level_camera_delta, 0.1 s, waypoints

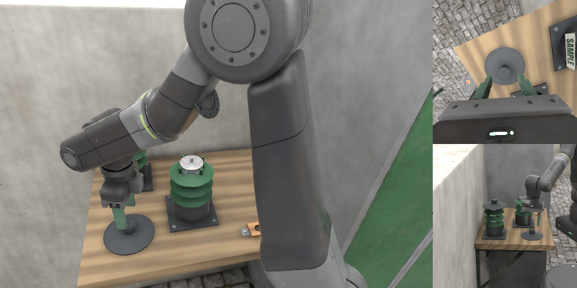R -181 520 458, 0 100 0, 4 0 100, 58. Camera 596, 3 56 83, 100 -6 0

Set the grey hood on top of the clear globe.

R499537500500500500500
